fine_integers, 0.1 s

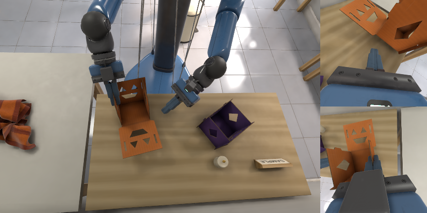R 518 -128 102, 66 30 -69, 41 -91 -1, 6. L 492 45 36, 57 -59 -57, -71 -70 0, 0. Base. Camera 730 13 620, -39 1 -92, -16 98 8
51794,-12751,10181,-26793,-5680,-11392,554,49239,4465,3627,23110,-9645,12057,0,0,0,0

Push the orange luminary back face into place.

52478,-13462,10223,-25557,-7564,-11384,0,50592,4023,3600,23131,-9638,12060,0,-14,10,3
